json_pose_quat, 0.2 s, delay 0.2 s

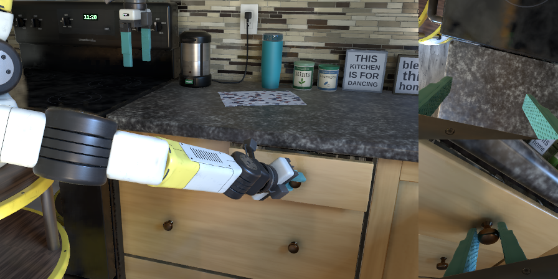R 740 420 42, 37 85 -38, 71 0 71, 31. L 243 568 304, 0 0 -100, 0 100 0, 110. Camera 811 -546 484, -28 90 -33, 96 30 1
{"right": {"position": [0.740, 0.420, 0.042], "rotation": [0.079, -0.440, -0.704, -0.552], "gripper": 0.031}, "left": {"position": [0.243, 0.568, 0.304], "rotation": [0.001, 0.000, -1.000, 0.002], "gripper": 0.110}}

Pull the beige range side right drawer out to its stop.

{"right": {"position": [0.742, 0.321, 0.043], "rotation": [0.080, -0.439, -0.704, -0.553], "gripper": 0.000}, "left": {"rotation": [0.000, 0.000, -1.000, 0.000]}}
